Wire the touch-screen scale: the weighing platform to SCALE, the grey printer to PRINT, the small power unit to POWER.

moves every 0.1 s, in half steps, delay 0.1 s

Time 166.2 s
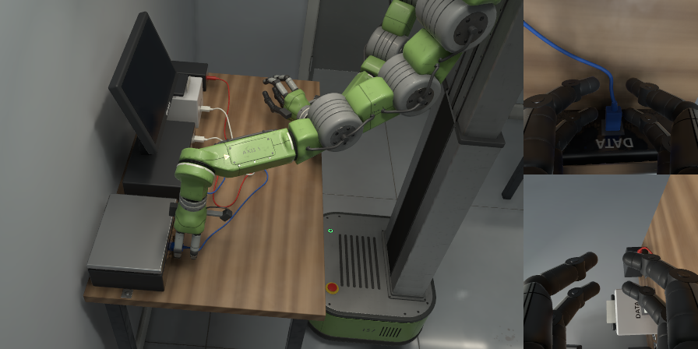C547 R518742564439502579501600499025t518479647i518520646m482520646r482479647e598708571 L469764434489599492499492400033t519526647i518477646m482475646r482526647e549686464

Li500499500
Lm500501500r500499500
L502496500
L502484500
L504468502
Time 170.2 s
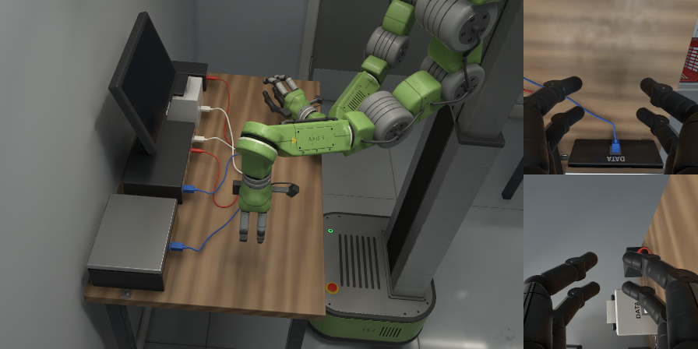C547 R518742564439502579501600499025t518479647i518520646m482520646r482479647e598708571 L508741435500600500495500400059t519538647i518462647m482462647r482538647e576687470

hold
hold
hold
hold
hold
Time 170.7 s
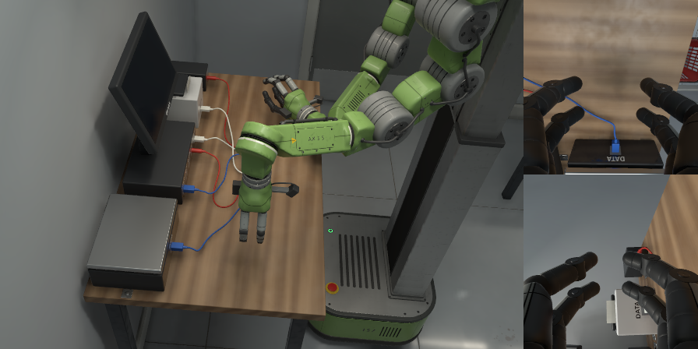C547 R518742564439502579501600499025t518479647i518520646m482520646r482479647e598708571 L508741435500600500495500400059t519538647i518462647m482462647r482538647e576687470

done
